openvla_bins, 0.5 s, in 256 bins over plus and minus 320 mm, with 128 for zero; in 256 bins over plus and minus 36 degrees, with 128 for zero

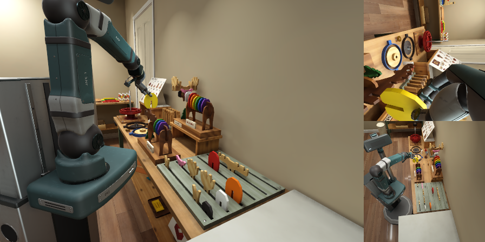R -185 -150 988, 55 65 53, -52 -23 82, 4, tips 16 35 124, 24 55 125, 7 54 126. Base. Camera 1254, 3 -96 -26

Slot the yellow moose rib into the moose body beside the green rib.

138 140 131 128 135 127 0 128 128 128 128 128 128 128 128 128 128 128 128
